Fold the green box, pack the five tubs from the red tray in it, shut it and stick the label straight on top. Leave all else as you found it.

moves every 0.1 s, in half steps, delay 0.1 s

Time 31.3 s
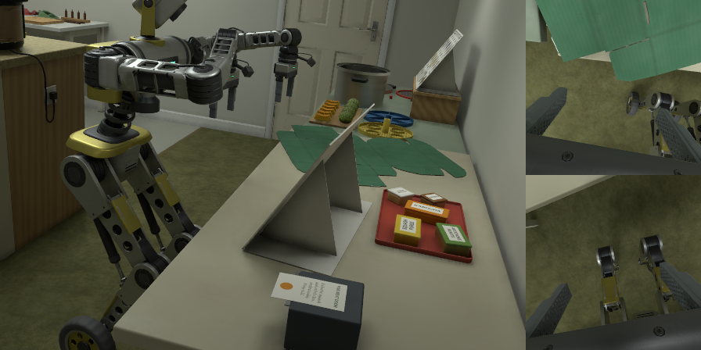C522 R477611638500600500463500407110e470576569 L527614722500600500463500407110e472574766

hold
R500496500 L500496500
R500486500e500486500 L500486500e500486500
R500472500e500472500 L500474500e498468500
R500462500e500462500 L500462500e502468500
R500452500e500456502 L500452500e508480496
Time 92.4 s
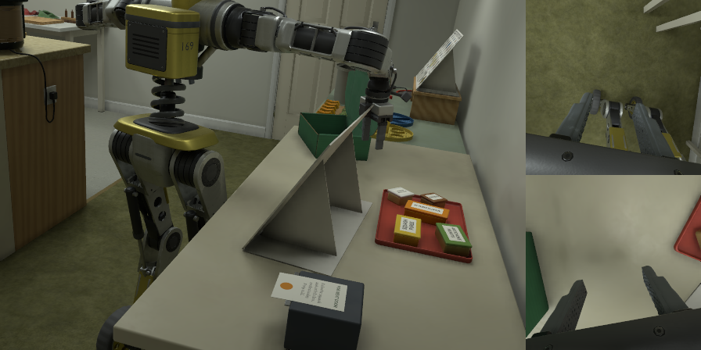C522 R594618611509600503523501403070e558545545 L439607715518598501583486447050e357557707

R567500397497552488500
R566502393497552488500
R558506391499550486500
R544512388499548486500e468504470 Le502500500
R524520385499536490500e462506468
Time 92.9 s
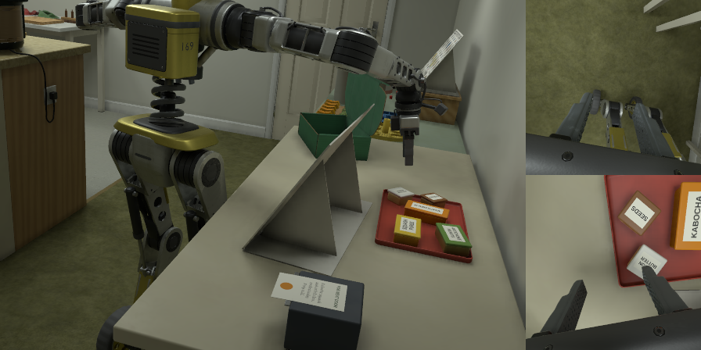C522 R611619582519598493473499404070e550544537 L439607715518598501583486447050e357557707

R508528384500522494500e460500468
R496534384e454502468
R490534393500502498500
R491522435
R497506478
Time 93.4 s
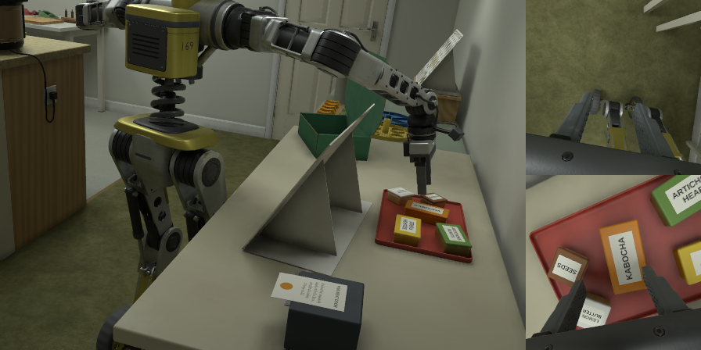C522 R613626553522597491460500409070e541545530 L439607715518598501583486447050e357557706

hold
hold
R500500502
hold
R500500504
hold
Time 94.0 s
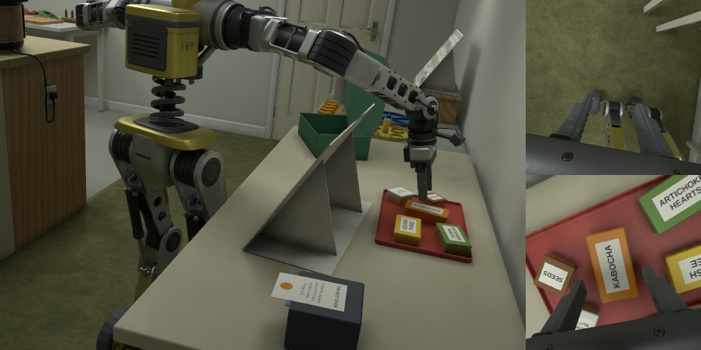C522 R612627551522597490460500409070e540545529 L439607715518598501583486447050e357557706

hold
hold
R506524498
R510548495
R512556493
R510550495
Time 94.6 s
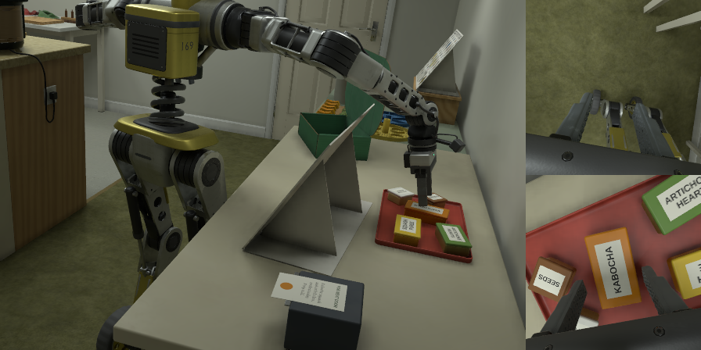C522 R614634550522597491460500408070e544546532 L439607715518598501583486447050e357557706

R506528496
R502508498
R500500500
R500500500500500500479
R500500500
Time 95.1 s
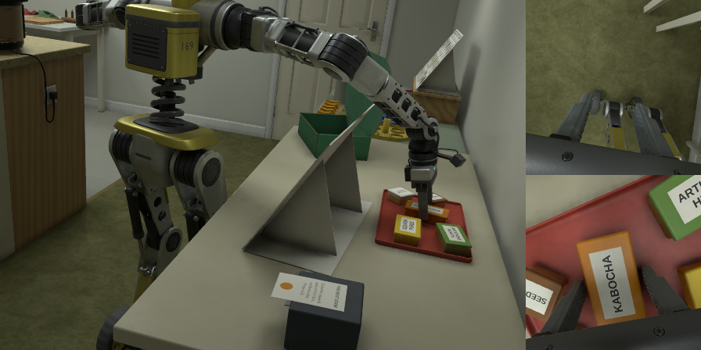C522 R615639550522597491460500408070e546547534 L439607715518598501583486447050e357557706

hold
hold
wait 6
R500498498
hold
hold
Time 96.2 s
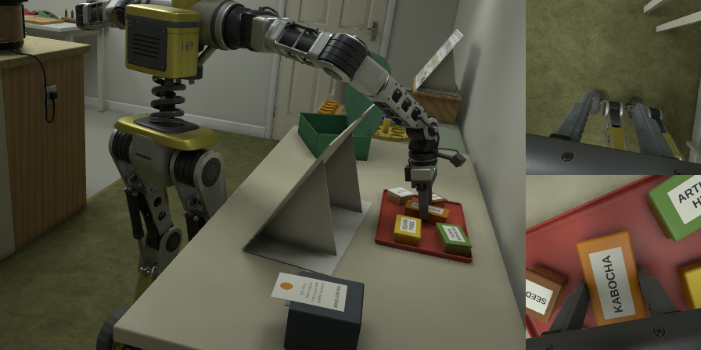C522 R615639549522597490460500408058e546547534 L439607715518598501583486447050e357557707

R500500500
hold
R500490502
R500448504
R499404512e467488476
R502392536e477488483
R505408564500498500500e502490500
